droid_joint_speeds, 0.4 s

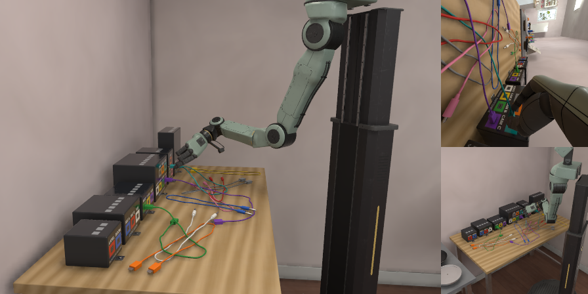R joints 62 17 79 61 -88 -144, 519 -384 111, 73 -27 -63, 39 92 5, 4, tips 18 40 148, 21 73 150, 9 54 75, -14 52 68. Torso joints 731. Base. Camera 862 1182 525, -32 -93 -20, -95 32 1

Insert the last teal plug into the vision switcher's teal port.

[-0.01, 0.02, -0.04, 0.00, 0.03, 0.01, 1.00, -0.004, -0.027, 0.010, -0.006, 0.026, 0.010, 0.000, 0.000, 0.000, 0.000, 0.001, -0.002, 0.000, 0.000, 0.000, 0.000]
